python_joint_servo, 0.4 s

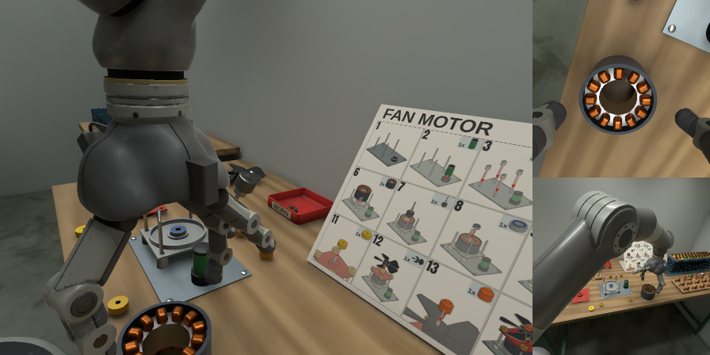R joints 77 45 16 70 -34 79 -94, 325 -619 897, 1 0 -100, 98 19 1, 106, tips 0 -66 176, 30 123 158, 0 64 178, -30 124 157. Torso joints 657. Camera 223 -852 1111, 66 67 -33, 73 -69 5
arm.servo_j([1.336, 0.780, 0.282, 1.218, -0.590, 1.378, -1.640])
arm.gripper.move(0.106)
arm.move_thumb(0.000, -0.066, 0.176)
arm.move_index(0.030, 0.123, 0.158)
arm.move_middle(0.000, 0.064, 0.178)
arm.move_ring(-0.030, 0.124, 0.157)
torso.move(0.657)

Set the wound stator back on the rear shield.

arm.servo_j([1.352, 0.826, 0.307, 1.247, -0.599, 1.296, -1.589])
arm.move_thumb(0.000, -0.065, 0.175)
arm.move_index(0.030, 0.125, 0.157)
arm.move_middle(0.000, 0.063, 0.178)
